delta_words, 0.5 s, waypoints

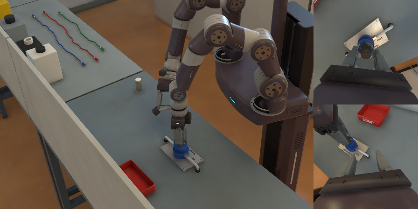R -34 1121 1443, -18 68 -71, -97 1 25, 58. L 15 1158 1307, 0 100 0, 20 0 98, 50. Base. Camera 2082, -4 60 80, 100 7 0

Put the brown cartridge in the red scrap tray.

R right 10 down 3 near 13 tipnear 1 L right 1 up 55 near 2 ccw 2 close 10 B500500500
